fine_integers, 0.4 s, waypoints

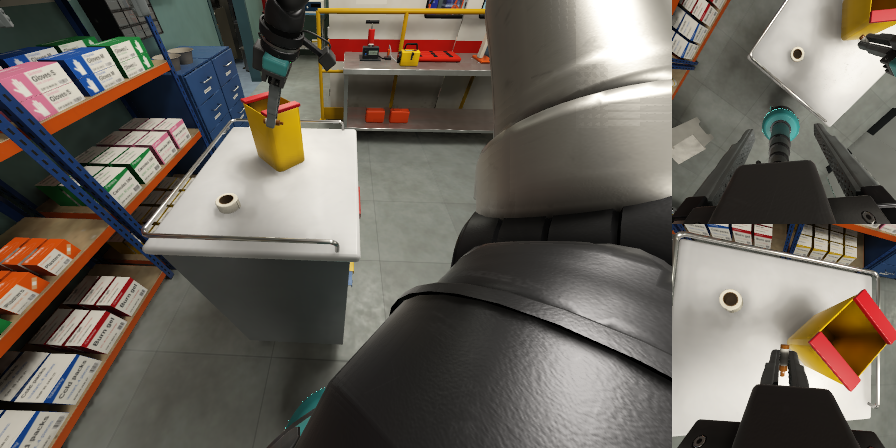R 532 -287 1089, 37 12 -92, 67 -72 18, 11. L 395 -65 1288, 0 0 -100, 0 -100 0, 80. Camera 67 -53 1303, 49 -45 -75, -67 -74 0
53162,-28667,108867,28173,11609,6090,1079,39538,-6549,128817,31406,25,16,8000

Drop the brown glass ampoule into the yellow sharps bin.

60834,-32535,112076,26693,11038,8169,766,39585,-6538,128809,31405,27,17,8000
